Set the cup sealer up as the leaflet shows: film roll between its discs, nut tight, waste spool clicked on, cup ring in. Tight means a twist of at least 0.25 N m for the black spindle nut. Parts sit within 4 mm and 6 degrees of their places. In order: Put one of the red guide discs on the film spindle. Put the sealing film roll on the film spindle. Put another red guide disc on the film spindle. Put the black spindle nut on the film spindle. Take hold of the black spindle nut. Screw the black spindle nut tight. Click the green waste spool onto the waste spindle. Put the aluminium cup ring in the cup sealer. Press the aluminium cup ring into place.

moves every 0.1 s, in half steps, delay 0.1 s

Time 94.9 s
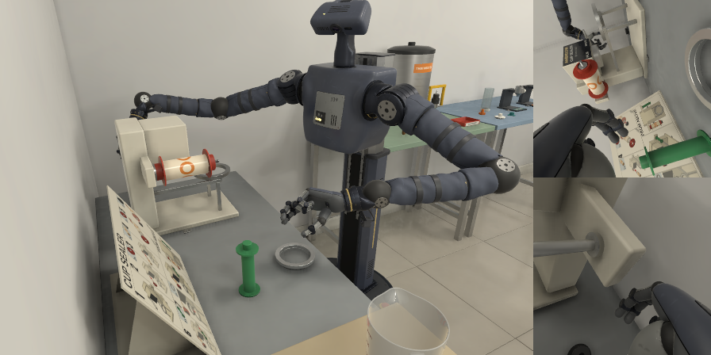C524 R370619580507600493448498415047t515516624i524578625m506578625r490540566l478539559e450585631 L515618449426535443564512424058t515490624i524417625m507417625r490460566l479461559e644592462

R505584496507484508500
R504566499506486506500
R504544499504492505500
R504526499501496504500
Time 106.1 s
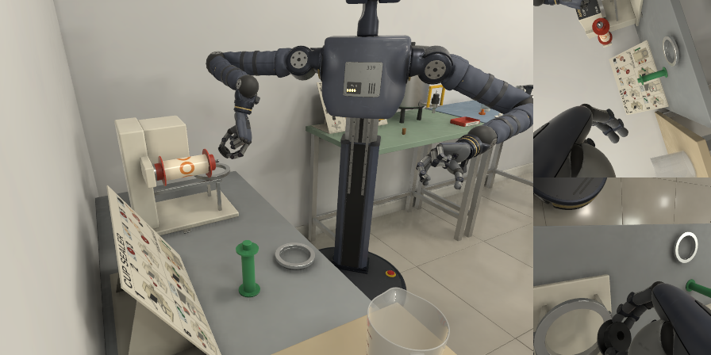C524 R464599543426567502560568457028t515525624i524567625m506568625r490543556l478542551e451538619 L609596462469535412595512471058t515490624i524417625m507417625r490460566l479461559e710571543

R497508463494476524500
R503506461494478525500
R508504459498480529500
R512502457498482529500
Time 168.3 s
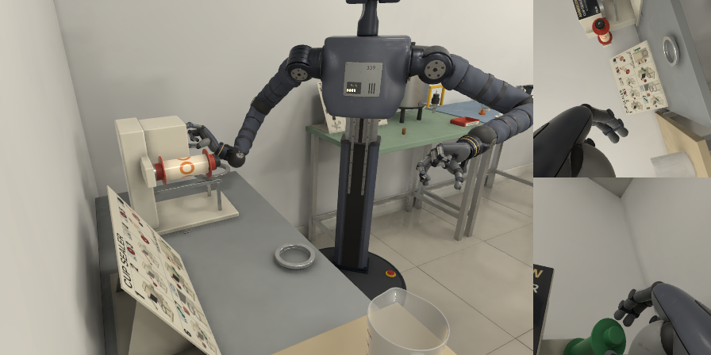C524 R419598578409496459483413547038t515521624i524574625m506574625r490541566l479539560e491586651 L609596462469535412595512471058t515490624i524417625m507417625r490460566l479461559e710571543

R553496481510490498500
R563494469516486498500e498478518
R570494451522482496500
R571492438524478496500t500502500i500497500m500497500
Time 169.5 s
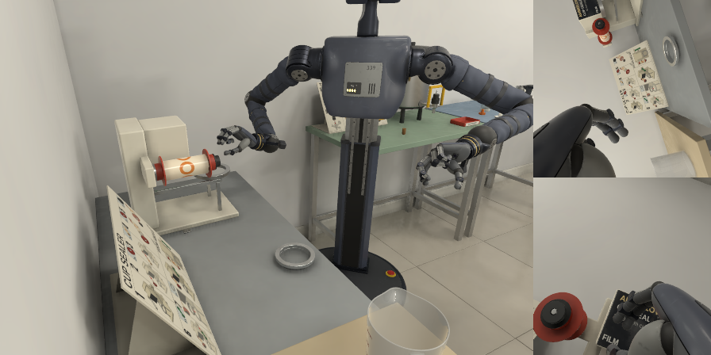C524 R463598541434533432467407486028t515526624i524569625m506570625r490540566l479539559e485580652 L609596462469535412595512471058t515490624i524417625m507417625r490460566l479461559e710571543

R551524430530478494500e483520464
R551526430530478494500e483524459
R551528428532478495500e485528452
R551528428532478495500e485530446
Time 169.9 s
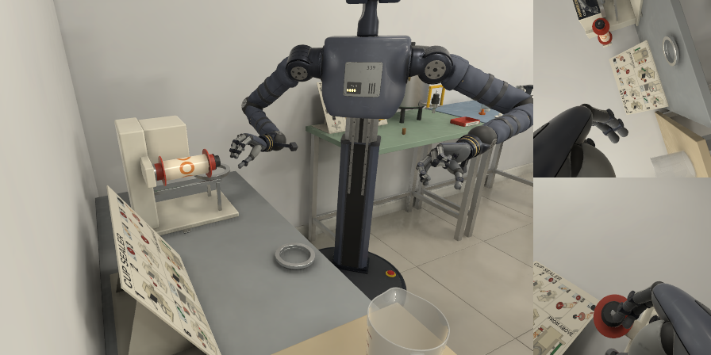C524 R476604525447551433467414460032t515523624i524570626m506571625r490540566l479539560e482585644 L609596462469535412595512471058t515490624i524417625m507417625r490460566l479461559e710571543

R551530430530478494500e486530439
R551532430529478492500e486530433
R554538432531480491500e489530428
R554546432530480489500
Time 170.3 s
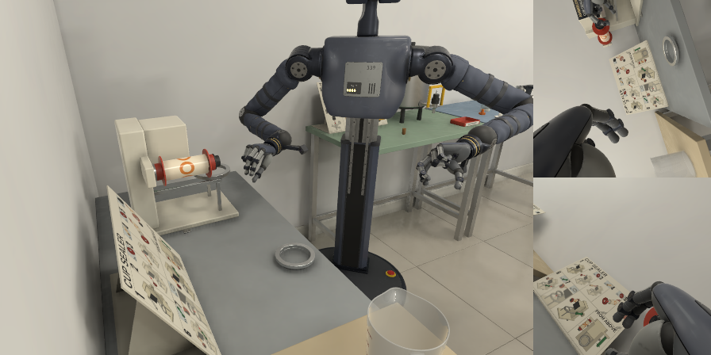C524 R488611510460568439472427437032t515523624i524570626m506571625r490540566l479539560e480592631 L609596462469535412595512471058t515490624i524417625m507417625r490460566l479461559e710571543

R555552433529480485500
R555556435528480483500
R557558435530480483500
R557560435530480483500
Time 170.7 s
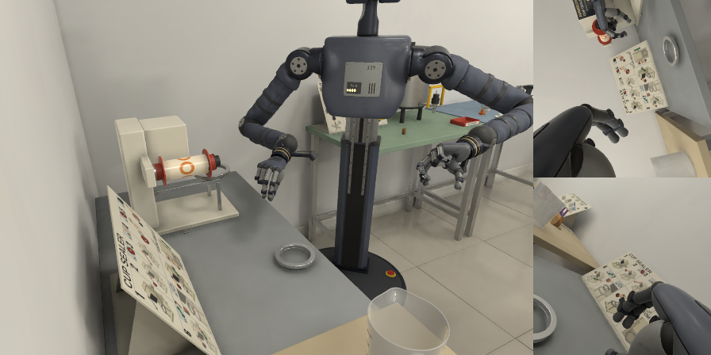C524 R501624497475583451476446420032t515523624i524570626m506571625r490540566l479539560e480599614 L609596462469535412595512471058t515490624i524417625m507417625r490460566l479461559e710571543

R556560437528482483500
R553556440526482484500e506506417
R544548450523484487500e505500426
R534538460517488489500e508500440
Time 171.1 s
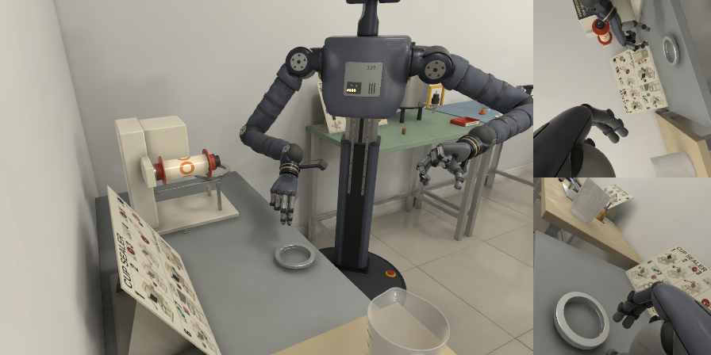C524 R513636484491594467483466408032t515523624i524570626m506571625r490540566l479539560e482603596 L609596462469535412595512471058t515490624i524417625m507417625r490460566l479461559e710571543

R524526472512492491500
R513514483507496495500
R505506492
hold
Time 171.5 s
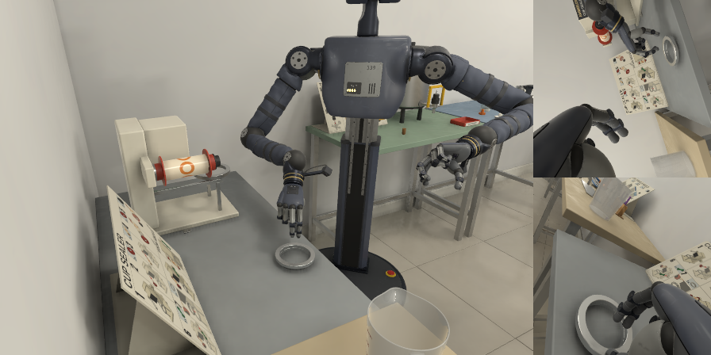C524 R518642479496597474487474404032t515523624i524570626m506571625r490540566l479539560e484603587 L609596462469535412595512471058t515490624i524417625m507417625r490460566l479461559e710571543

hold
hold
R499506503
R499516503502500499500
R501528502
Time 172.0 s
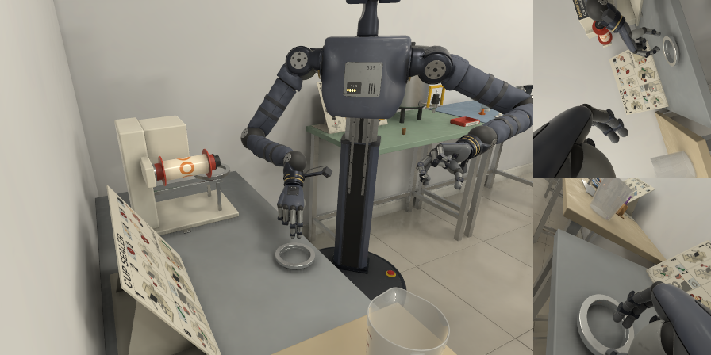C524 R518643479497597474487474404032t515523624i524570626m506571625r490540566l479539560e484603586 L609596462469535412595512471058t515490624i524417625m507417625r490460566l479461559e710571543

R501536502
R501538502
R499534503
R500522500
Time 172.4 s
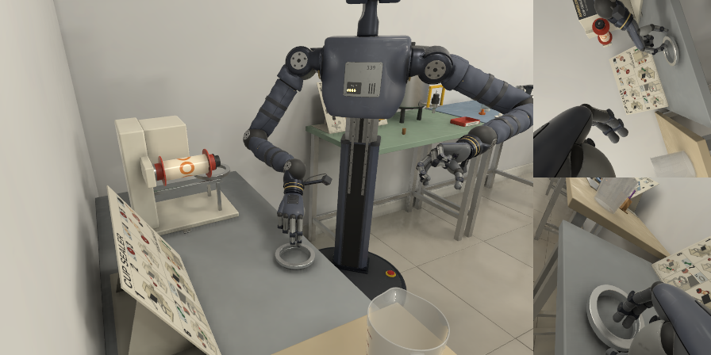C524 R518650480497597475487475404032t515523624i524570626m506571625r490540566l479539560e486605587 L609596462469535412595512471058t515490624i524417625m507417625r490460566l479461559e710571543

R500512500
R500506500
hold
Rt500505500i500495500m500496500
Ri500494500m500495500
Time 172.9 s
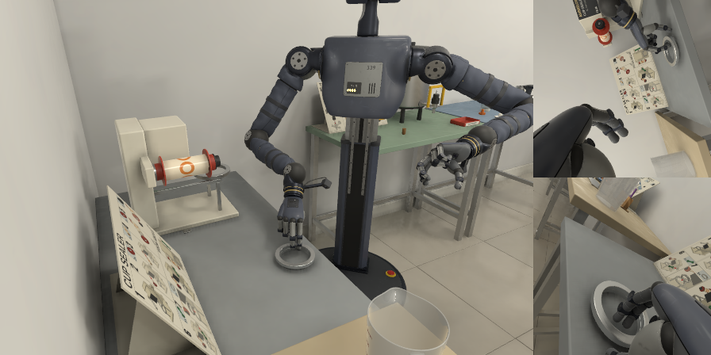C524 R518652480497597475487475404032t515524624i524570626m506571625r490540566l479539560e487605588 L609596462469535412595512471058t515490624i524417625m507417625r490460566l479461559e710571543

Rt500505500i500494500m500495500
Rt500504500i500494500m500495500
Rt500504500i500494500m500495500
Ri500494500m500495500
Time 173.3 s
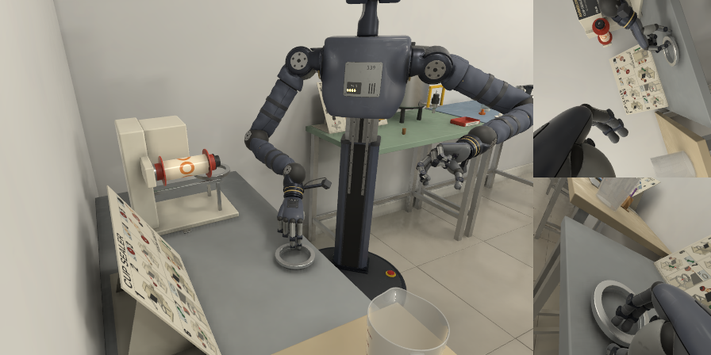C524 R518653480497597475487475404019t515529624i524563626m506565625r490540566l479539560e487605588 L609596462469535412595512471058t515490624i524417625m507417625r490460566l479461559e710571543

Rt500504500i500499500m500495500
Rt500504500m500495500
Rt500499500m500497500
Rt500507498i499493498m500497498r500500499l500500499
Rt501515495i498490497m499493496r500500497l500500497
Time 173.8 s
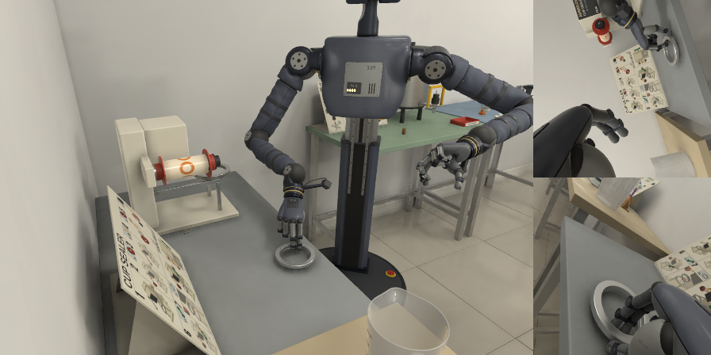C524 R518653480497597475487475404012t515532625i524560626m507559626r490540566l479539560e487605588 L609596462469535412595512471058t515490624i524417625m507417625r490460566l479461559e710571543

hold
Rt502515495r500500497l501500497
Rt502515495i499492497m500493497r500500497
Rt502516495i499491497r500500497l501501498
Rr500500497l500501498
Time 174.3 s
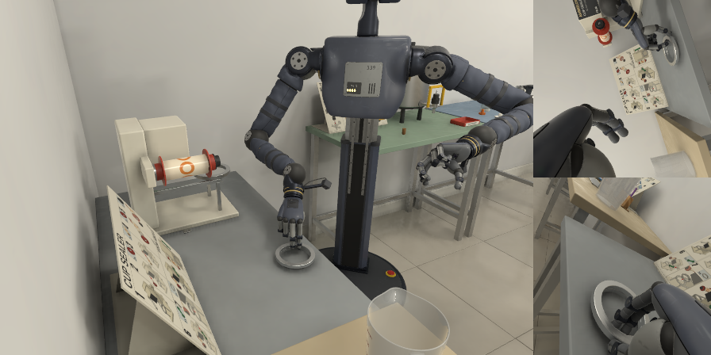C524 R518653480497597475487475404009t515534624i524558625m506558625r490540562l479539555e487605588 L609596462469535412595512471058t515490624i524417625m507417625r490460566l479461559e710571543

Ri498491497r500500497l500500498
Rt502517494m499492496l500500498
R500494500r500501498l500501498
R500488500
R500478500r499501498l500501499
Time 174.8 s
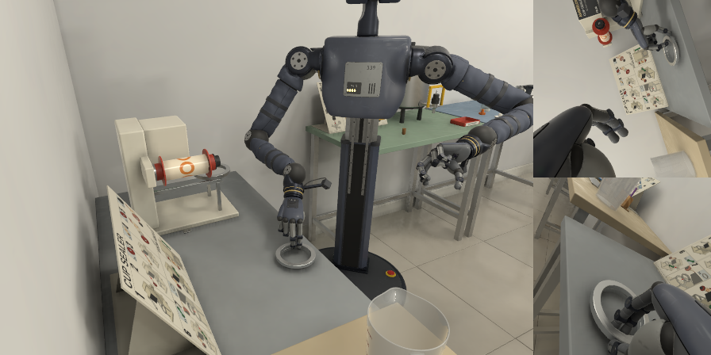C524 R518653480497597475487475404009t515534624i524557625m507558625r490540558l479540552e487605588 L609596462469535412595512471058t515490624i524417625m507417625r490460566l479461559e710571543

R501466502r499501499l500501499
R499456509499496498500t502514496i498492498m499493497
R498448518499492498500t502515495i498491497r500502499
R493444534501488497500t502517494i498490496m499491496
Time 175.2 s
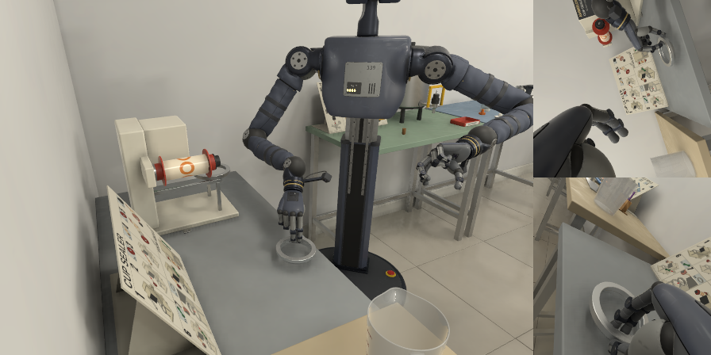C524 R518646480498597475488475404009t515534624i524558626m506559625r490542557l478542551e485604588 L609596461469535412595512471058t515490624i524417625m507417625r490460566l479461559e710571543

R491444550504482494500t502519493i498489496m500490495e437450531
R487446571505476492500t503520493m500489495e423432545
R486448584505472492500e419416557
R485448593507468489500i498489496
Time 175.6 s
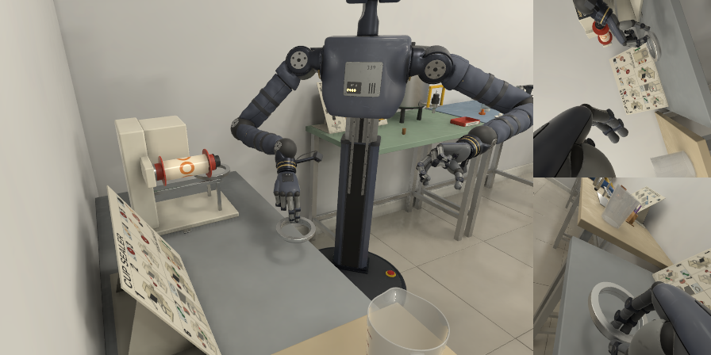C524 R517636489503597477497477403009t515534624i524557626m507559625r490543556l478542551e472593595 L609596462469535412595512471058t515490624i524417625m507417625r490460566l479461559e710570543

R483448593507468489500
R478448591504472488500
R470448587502478487500
R457450581497486486500
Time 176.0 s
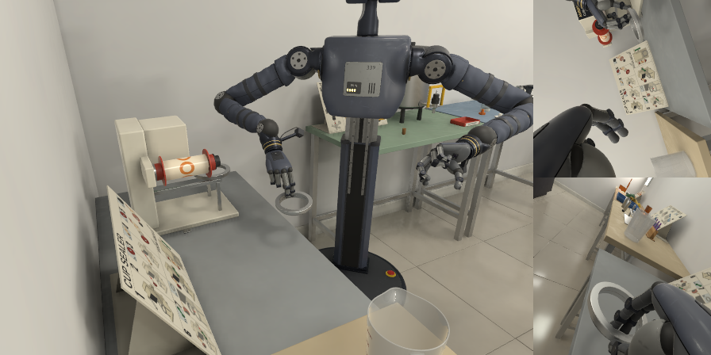C524 R513623511515597484520481404008t515534624i524557626m507559625r490543556l478542551e456569609 L609596462469535412595512471058t515490624i524417625m507417625r490460566l479461559e710570543

R444452575495494485500
R435454568489504483500
R433456562487510481500
R431460563489512483500
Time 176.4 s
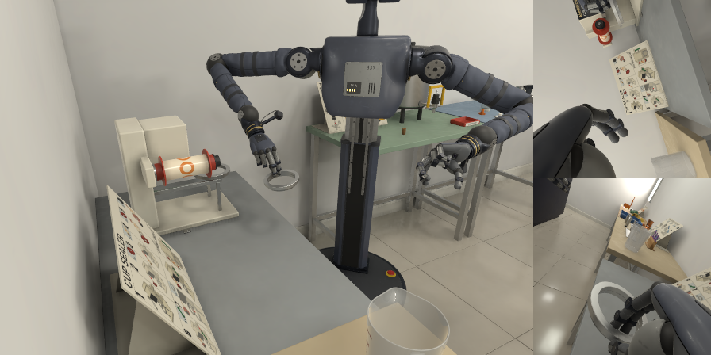C524 R502612528526594480522474406008t515534624i524557626m507559625r490543556l478542551e452535622 L609596462469535412595512471058t515490624i524417625m507417625r490460566l479461559e710570543

R426464561489516487500
R426474559494518494500
R428484554496522499500
R432496548500526506500
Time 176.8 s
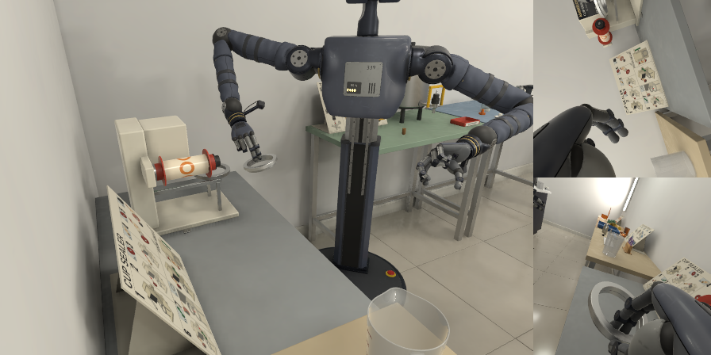C524 R486604540532590469508465407008t515534624i524557626m507558625r490543556l478542551e459514632 L609596462469535412595512471058t515490624i524417625m507417625r490460566l479461559e710570543

R434506541505528513500e531494550
R436512540509530518500e534514564
R438514540509532518500e537530567
R451512530507526514500e531532557
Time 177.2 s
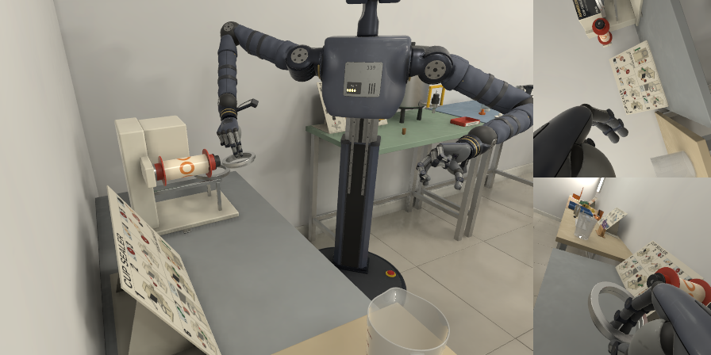C524 R471605550517593466491467406008t515534624i524557626m507558625r490543556l478542551e466512643 L609596462469535412595512471058t515490624i524417625m507417625r490460566l479461559e710571543

R469508520505516509500e524530542
R477504513503512508500e519526534
R477504513503510508500e513516523
R479504514503510508500e501488497
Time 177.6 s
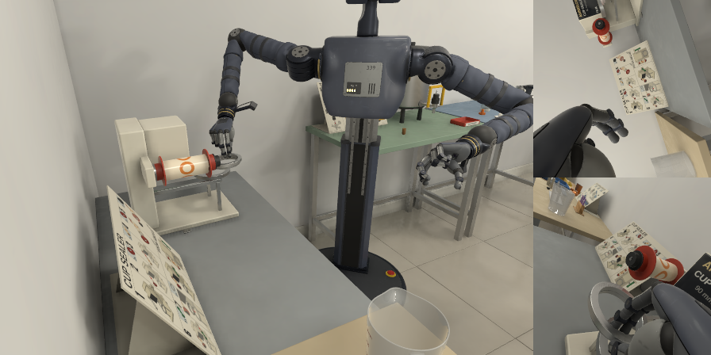C524 R463607555506595468480470407008t515534624i524557626m507559625r490543556l478542551e471518653 L609596462469535412595512471058t515490624i524417625m507417625r490460566l479461559e710571543

R476504515503512508500e490464474
R471508519505516509500e484450461
R468508518504516511500
R475504513503512509500
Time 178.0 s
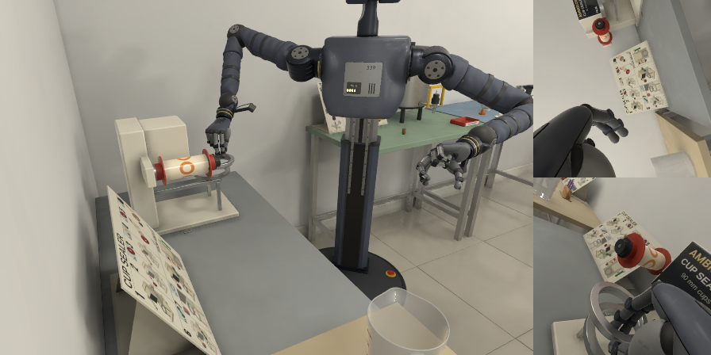C524 R456609559497596471472471408008t515534624i524557626m507559625r490543556l478542551e470512649 L609596462469535412595512471058t515490624i524417625m507417625r490460566l479461559e710571543

R486502509501508504500
hold
R499500503t504520493i498490496m498489494
hold
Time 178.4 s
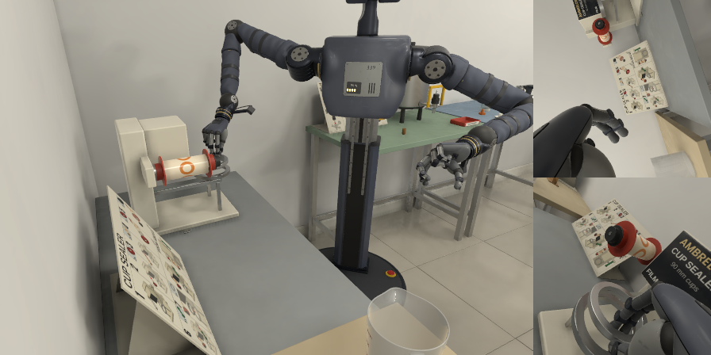C524 R452610561491596473467472410008t515534624i524557626m507559626r490543556l478542551e469509646 L609596462469535412595512471058t515490624i524417625m507417625r490460566l479461559e710570543

hold
R498498501504500499500
R498500501509500497500
R496504501513500495500
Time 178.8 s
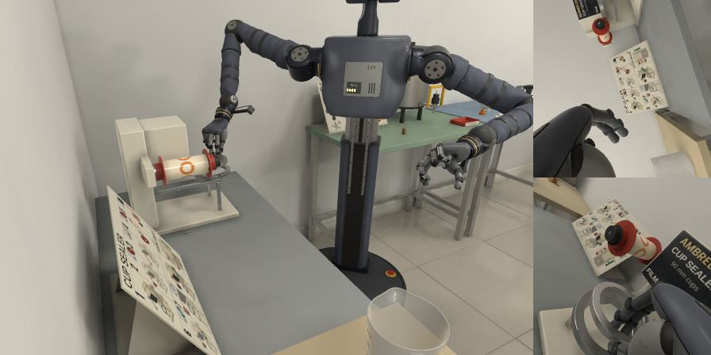C524 R452610561492596474467473410009t515534624i524557626m505558625r490543556l478542551e469509646 L609596462469535412595512471058t515490624i524417625m507417625r490460566l479461559e710570543

R496506499515500495500
R497508497511500496500
R499508496
R498506494
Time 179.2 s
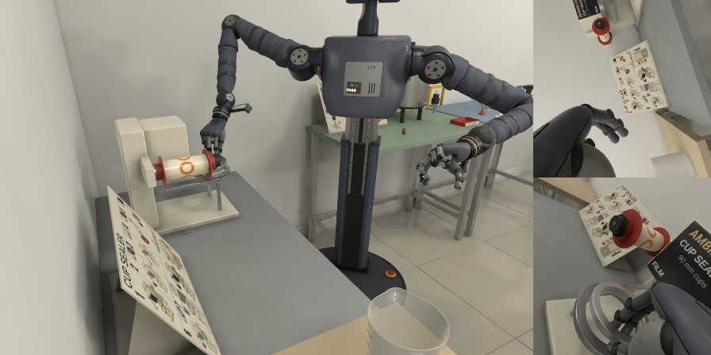C524 R451611561495599484466483407009t516534624i524557626m505558625r490543556l478542551e466505639 L609596461469535412595512471058t515490624i524417625m507417625r490460566l479461559e710571543

R497502492
R499502492498500501500
R500504494496500501500
R497506497494500502500
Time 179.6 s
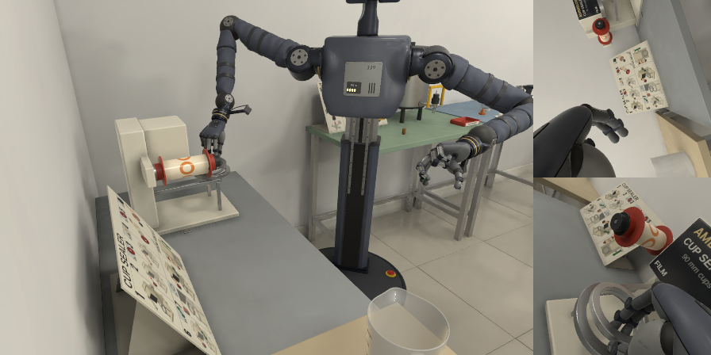C524 R451613560495599484466484407009t516534624i524557626m505558625r490543556l478542551e465506638 L609596462469535412595512471058t515490624i524417625m507417625r490460566l479461559e710570543

R496508499492500503500t502521492m500491495
R496508499492500503500
R497508499492500503500
R499508498492500503500
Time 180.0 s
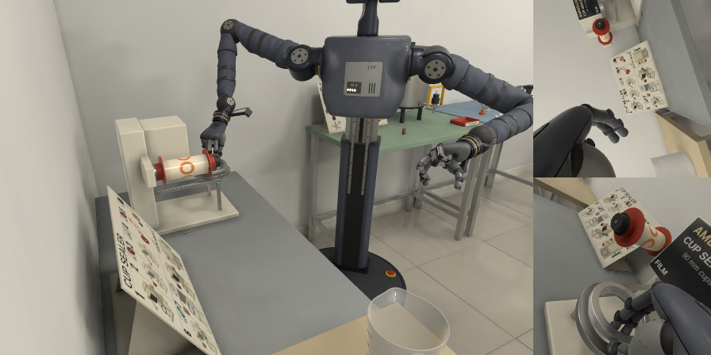C524 R451614560494598481466480408009t515533624i524556625m506557625r490543556l478542551e465509640 L609596462469535412595512471058t515490624i524417625m507417625r490460566l479461559e710570543

R499508498492500501500
R497506499494500500500
R497508497496500501500t502516495i498493497m500494497
Rt501505499i499498499m500498499
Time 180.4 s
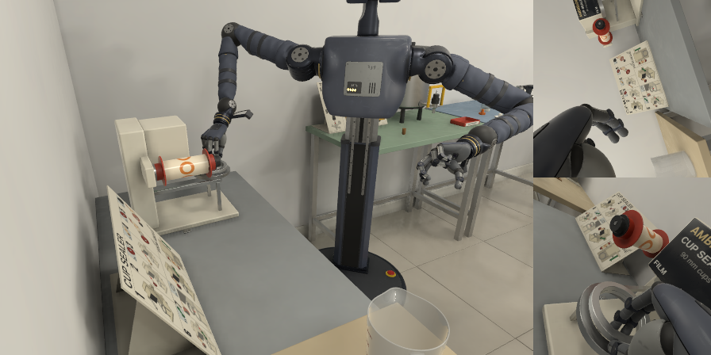C524 R451615561493597476467475409008t515533624i524556625m506557624r490543556l478542551e465512642 L610596462469535412595512471058t515490624i524417625m507417625r490460566l479461559e710570543

Rt500499500i500501500m500501500
Rt500497500i500502500m500502500
Rt500496500i500503500m500503500
Rt500495500i500504500m500504500
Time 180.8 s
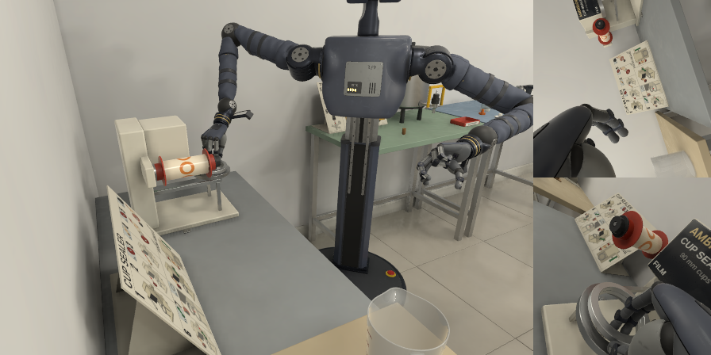C524 R451615560493597475467474409012t515532624i524558625m506559625r490543556l478542551e465512642 L610596462469535412595512471058t515490624i524417625m507417625r490460566l479461559e710570543

R499508498t500490501i500510500m500508500r500498503l501498502
Rt499489501i500509500m500507500r500497504l501497503
Rt499488501r500500505l500499504
Rt499488502m500502501r500500503l500499503
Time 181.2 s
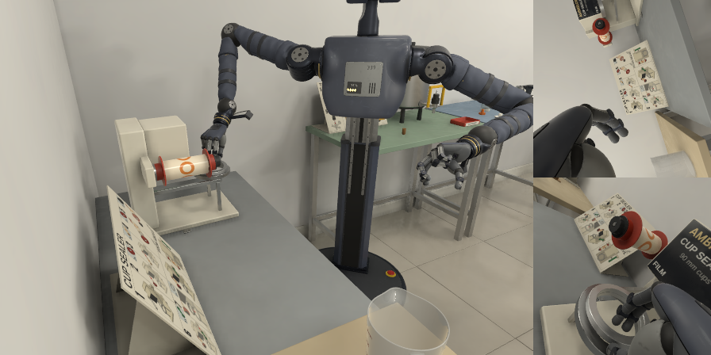C524 R451615560493596475467474409021t515529623i524565625m506566625r490542558l479541552e465512642 L609596462469535412595512471058t515490624i524417625m507417625r490460566l479461559e710570543

Rt499488502
Rt499488502r500500502l500500502
Rt500487502r500500502l500500502
Rr500500502
Rt500486502r500500502l501500502
Rr500500502
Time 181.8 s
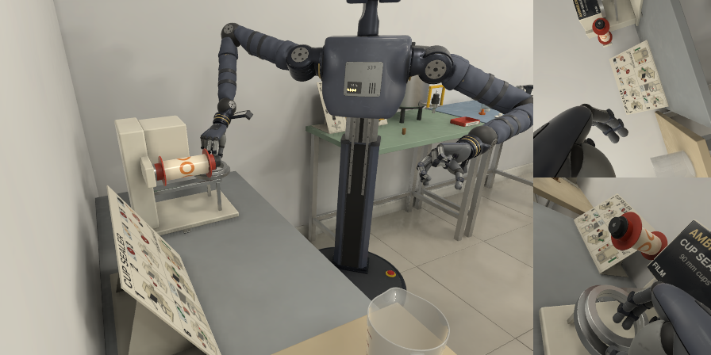C524 R451615559492596474467473409028t515526623i524569625m506569626r490541563l478539557e465512642 L610596462469535412595512471058t515490624i524417625m507417625r490460566l479461559e710570543

R502506506t499486502l500500502
R502502506t499485502r500499501l500500501
R500486500t500502500r500499501e510496511
R502470499t500505499i500505500m500506500
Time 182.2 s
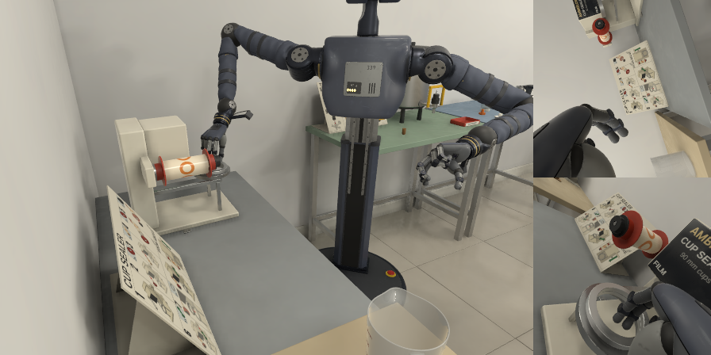C524 R451615560493597475467474409041t514513626i524569625m506569626r490541565l478539560e465512642 L609596462469535412595512471058t515490624i524417625m507417625r490460566l479461559e710571543

R505456502t500498499i500513500m500513500
R508444504t500495499
R513436506
R515430507
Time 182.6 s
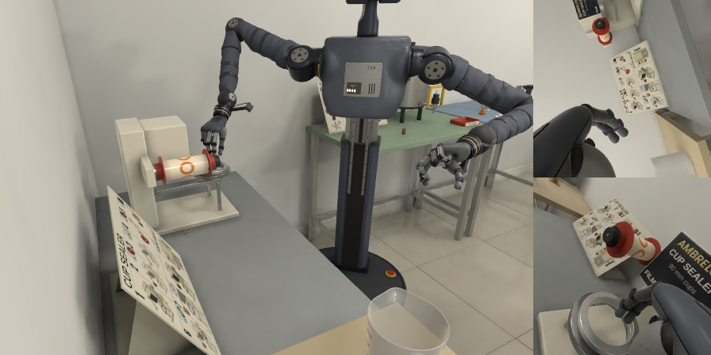C524 R452606561493596475467474409052t515513625i524580625m506580626r490540566l479539560e471506646 L609596462469535412595512471058t515490624i524417625m507417625r490460566l479461559e710571543

R518428508
R520428508
R517438507
R513452506
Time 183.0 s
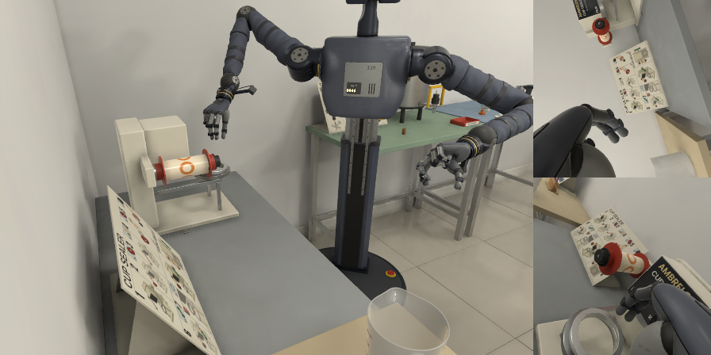C524 R455592562493597475467474409055t515512624i524582625m506582626r490540566l479539560e482496652 L609596462469535412595512471058t515490624i524417625m507417625r490460566l479461559e710571543

R508470504
R503482503
R503492501
hold
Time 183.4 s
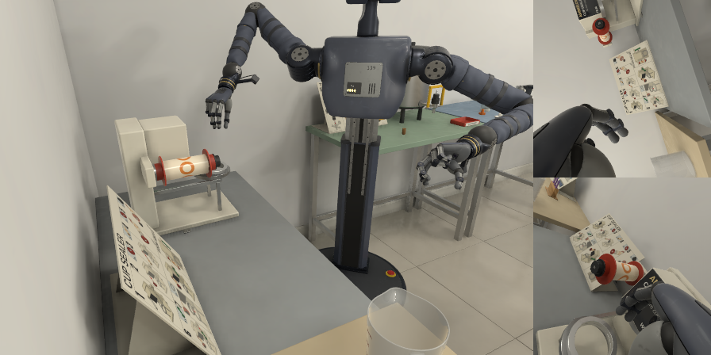C524 R458583563493596475467474409055t515512624i524582625m506582626r490540566l479539560e490494656 L609596462469535412595512471058t515490624i524417625m507417625r490460566l479461559e710571543

hold
hold
R494508494
R489520487
